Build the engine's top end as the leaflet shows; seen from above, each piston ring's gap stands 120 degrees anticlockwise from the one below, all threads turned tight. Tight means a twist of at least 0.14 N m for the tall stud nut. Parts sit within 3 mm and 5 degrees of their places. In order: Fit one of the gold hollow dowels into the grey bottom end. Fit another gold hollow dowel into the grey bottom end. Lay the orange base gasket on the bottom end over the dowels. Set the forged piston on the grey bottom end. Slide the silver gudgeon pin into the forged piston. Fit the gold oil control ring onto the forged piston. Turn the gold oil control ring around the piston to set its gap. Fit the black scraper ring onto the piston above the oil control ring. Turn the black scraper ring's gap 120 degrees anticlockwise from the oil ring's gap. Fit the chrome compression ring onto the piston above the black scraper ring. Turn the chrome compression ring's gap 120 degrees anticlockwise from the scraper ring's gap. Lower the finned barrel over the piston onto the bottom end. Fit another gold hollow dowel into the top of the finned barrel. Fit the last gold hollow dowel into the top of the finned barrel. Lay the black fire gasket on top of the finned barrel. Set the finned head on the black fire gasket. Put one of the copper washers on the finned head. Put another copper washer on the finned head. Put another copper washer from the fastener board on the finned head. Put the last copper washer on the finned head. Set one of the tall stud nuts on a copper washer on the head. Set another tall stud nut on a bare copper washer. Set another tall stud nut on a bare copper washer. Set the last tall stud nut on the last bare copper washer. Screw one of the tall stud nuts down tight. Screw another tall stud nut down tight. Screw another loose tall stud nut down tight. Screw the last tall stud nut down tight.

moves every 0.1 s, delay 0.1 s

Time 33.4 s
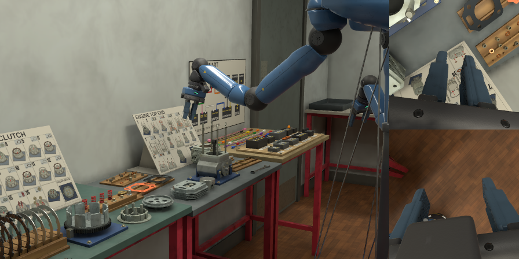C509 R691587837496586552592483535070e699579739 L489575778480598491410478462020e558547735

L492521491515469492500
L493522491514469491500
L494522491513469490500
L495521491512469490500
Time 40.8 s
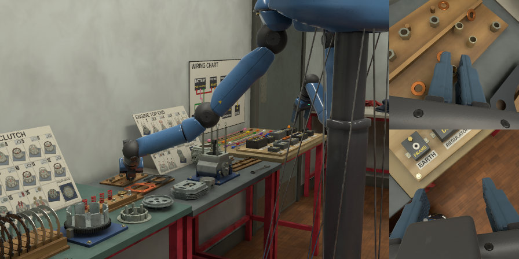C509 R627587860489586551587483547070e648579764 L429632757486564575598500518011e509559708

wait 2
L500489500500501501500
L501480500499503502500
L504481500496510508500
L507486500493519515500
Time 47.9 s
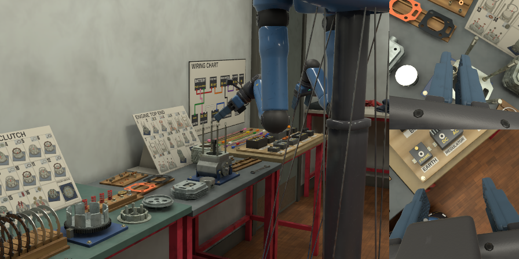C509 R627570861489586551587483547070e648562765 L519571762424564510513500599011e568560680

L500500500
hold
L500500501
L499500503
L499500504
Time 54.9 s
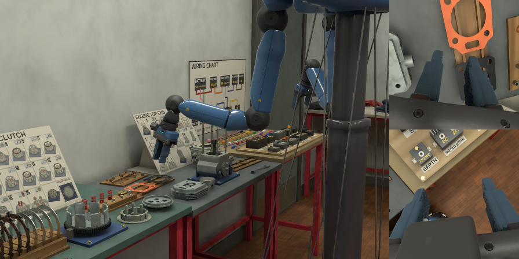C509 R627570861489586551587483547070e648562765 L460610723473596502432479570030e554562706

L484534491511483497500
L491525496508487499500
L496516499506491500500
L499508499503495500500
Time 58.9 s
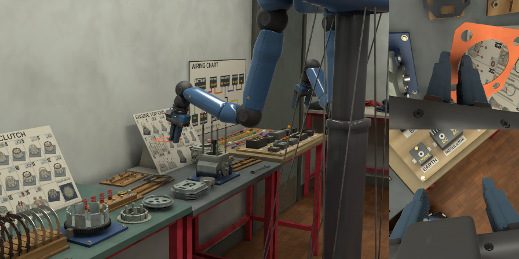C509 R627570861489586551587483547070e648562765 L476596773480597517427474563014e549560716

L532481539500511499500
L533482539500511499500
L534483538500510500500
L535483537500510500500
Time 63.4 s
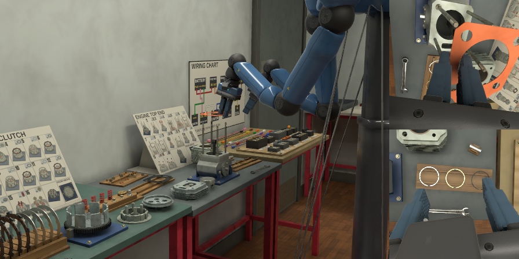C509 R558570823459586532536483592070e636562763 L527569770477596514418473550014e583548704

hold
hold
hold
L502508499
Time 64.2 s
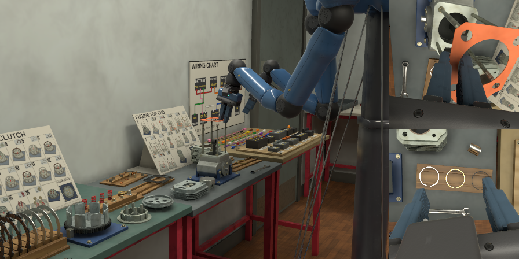C509 R558570823459586532536483592070e635562763 L527576770477596514418473550014e584549702

hold
L500500500
hold
L500501500
L500505500500499500500
L500509500
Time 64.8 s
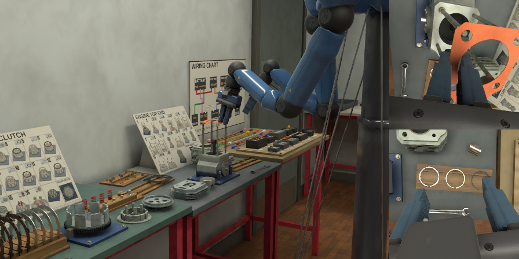C509 R558570823459586532536483592070e636562763 L527577770477596514418473550014e585550702

L500514500500499500500
L500519500
L500524500
L500529500
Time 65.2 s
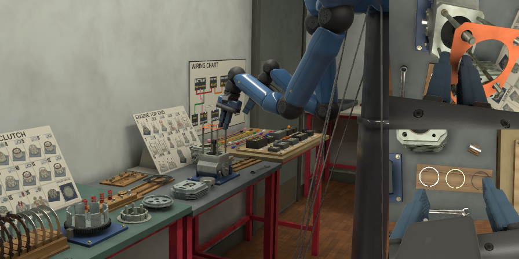C509 R558570823459586532536483592070e635562763 L527584770477596514417473549014e586551701

L500531500
L500531500
L500531500
L500530500
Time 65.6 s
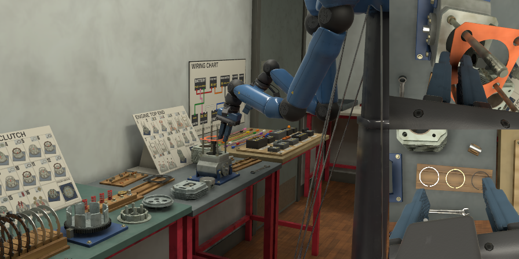C509 R558570823459586532536483592070e635562763 L527597770477596514417473549014e587552699

L500524500
L500517500
L501509499
hold
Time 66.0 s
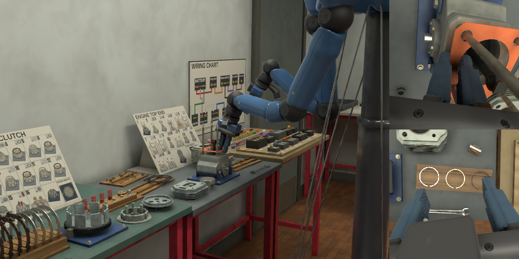C509 R558570823459586532536483592070e635562763 L527608770477596514417473549014e588552698

L500499500
hold
hold
hold
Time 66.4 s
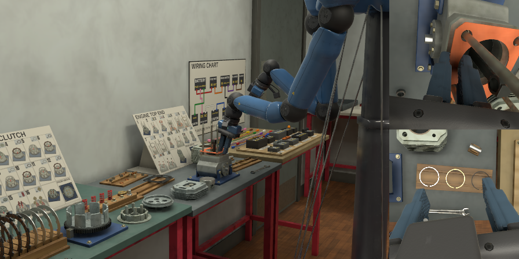C509 R558570823459586532536483592070e635562763 L527609770477596514417473549014e588553698

L500501500
L501503499
L501503499
L500503500
hold
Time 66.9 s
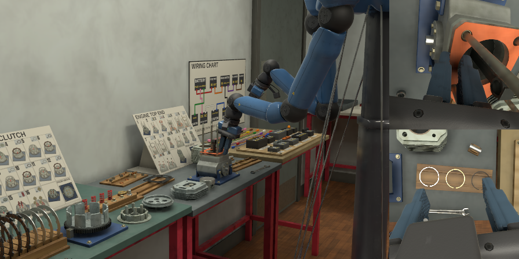C509 R558570823459586532536483592070e635562763 L527610770477596514417473549014e588553698

L500500500
hold
hold
L500500500500500500513
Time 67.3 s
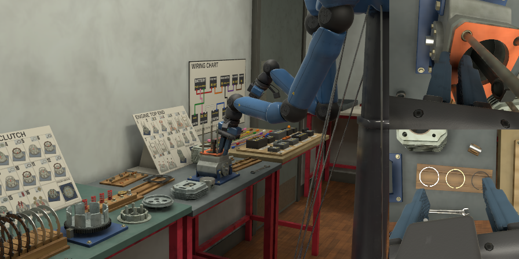C509 R558570823459586532536483592070e635562763 L527610770477596514417473549014e588553698

hold
hold
hold
hold
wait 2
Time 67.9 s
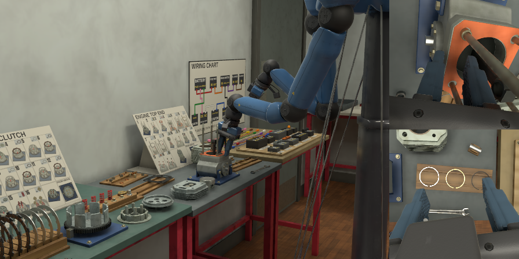C509 R558570823459586532536483592070e635562763 L527610770477596514417473549027e588553698

hold
L500489500
L500477500
L500470500
L500468500
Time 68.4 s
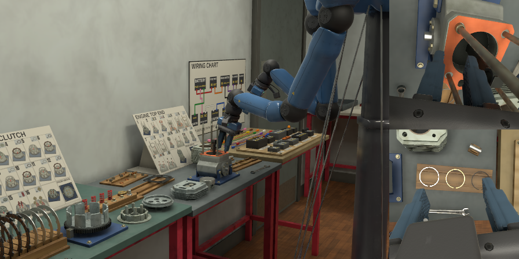C509 R558570823459586532536483592070e635562763 L527605770477596514417473549027e588553698

L500466500
L500466499
L500466500
L500465500500500500540
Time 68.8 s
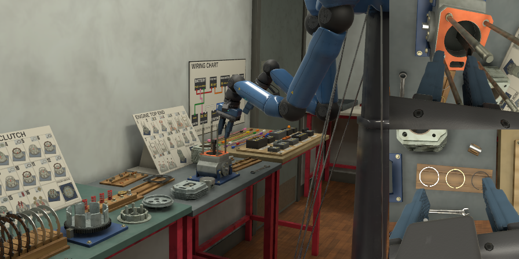C509 R558570823459586532536483592070e635562763 L527589770477596514417473549027e587552699

L500465500500500500540
L500468498499500499540
L497477490497500497540
L493489482496499496540
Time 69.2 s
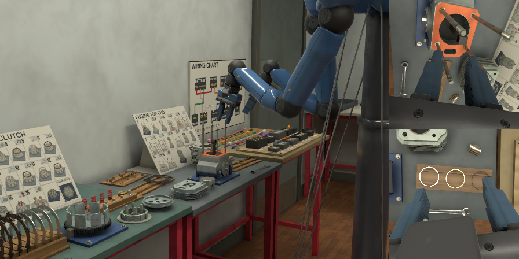C509 R558570823459586532536483592070e635562763 L527575770477596514417473549030e584549702

L489506473495499495536
L486523467495499494500
L485534466496499494500
L485539467497498495500
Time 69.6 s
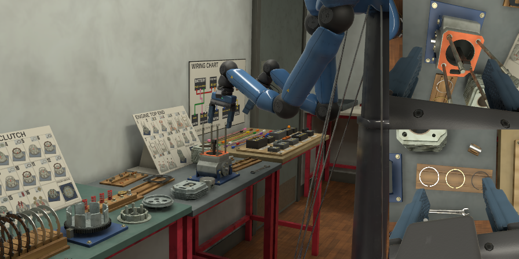C509 R558570823459586532536483592070e635562763 L522579757486599506414484549081e581549699

L487542469497498495500
L487543472498499495500
L487544474498499496500
L487545476498498496500
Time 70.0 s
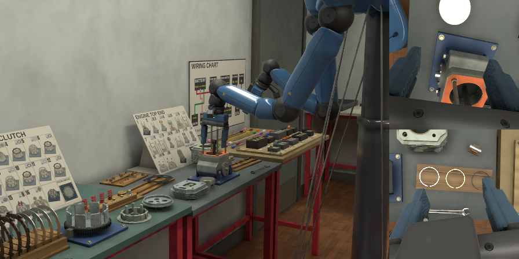C509 R558570823459586532536483592070e635562763 L516596745493600503412492548080e580552692

L488544480499498496500
L489540485499499497500
L492531491
L496521496500499499500
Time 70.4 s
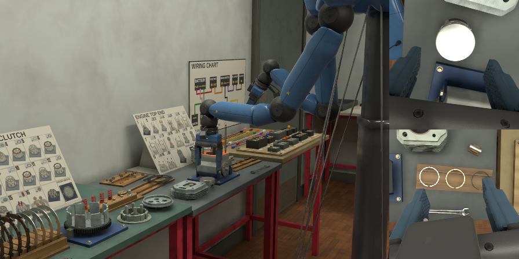C509 R558570823459586532536483592070e635562763 L510617735499600500411500546080e577551690

L499510500
L500502501
hold
hold
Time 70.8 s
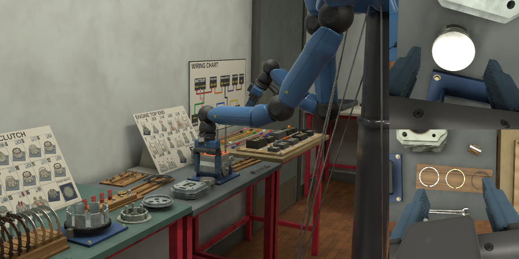C509 R558570823459586532536483592070e635562763 L510622735500600500411500545080e575550690

L500508500
L500516500
L500516500
L500514500
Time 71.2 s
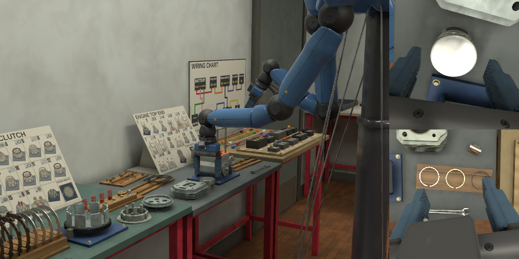C509 R558570823459586532536483592070e635562763 L510626735500600500411500545080e574550690

L501513499
L501511499
L500506500500500501500
hold
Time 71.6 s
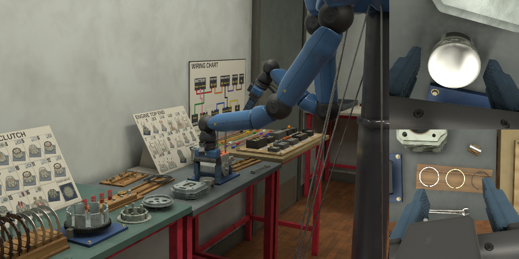C509 R558570823459586532536483592070e635562763 L510631735500600500411500545080e573549691

hold
L500499500500500500460
L500499500500500500460
L500500500500500500460
hold
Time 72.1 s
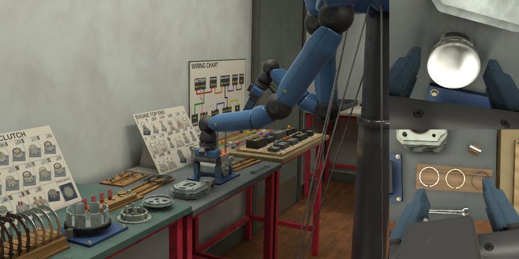C509 R558570823459586532536483592070e635562763 L510631735499600500411499545079e573549691

L500500500500500500460
L500499500500500500490
L500499500500500500490
L500499500500500500490
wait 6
L500489500
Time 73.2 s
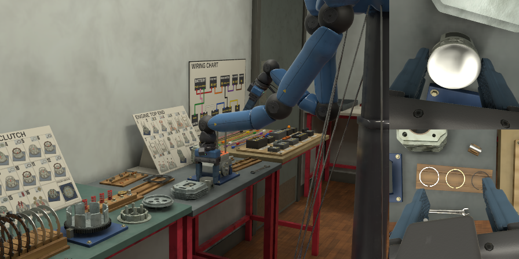C509 R558570823459586532536483592070e635562763 L510631735500600500411500545062e573549691

L499478501
L497469505
L495462508
L493455512500501500500
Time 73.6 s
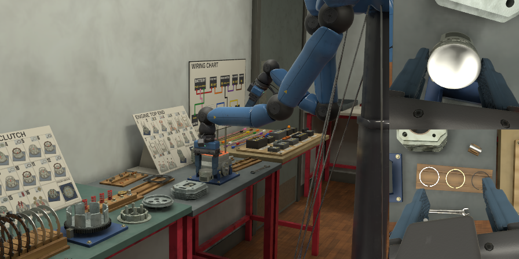C509 R558570823459586532536483592070e635562763 L509621736499600500411499545062e574550691

L493452515
L493451517
L494452517
L496452519
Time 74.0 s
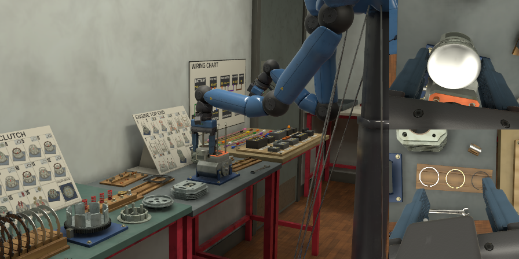C509 R558570823459586532536483592070e635562763 L506600743499600500411499546062e571547695

L498452521500501500500
L500453522
L503455525500501500500
L507458529503501503500
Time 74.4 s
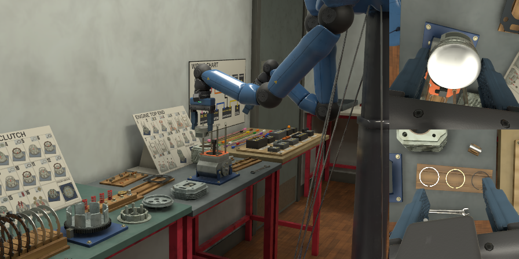C509 R558570823459586532536483592070e635562763 L505579752499600500412499547062e566540702

L511463533506501506500
L519474535505502505500
L525485535502502502500
L524501528498502497500
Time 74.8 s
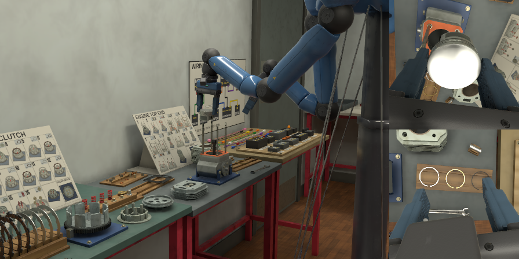C509 R558570823459586532536483592070e635562763 L511565767493600506413490549062e567536709

L520516520494502494500
L511523511495502495500
L504527504498502498500
L500530501
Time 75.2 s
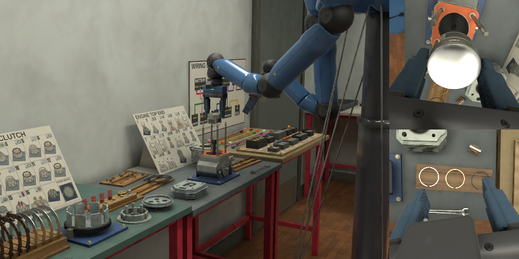C509 R558570823459586532536483592070e636562763 L518572775499600500414499551062e569532716

L500532499
L500527499
L500519499
L500509500
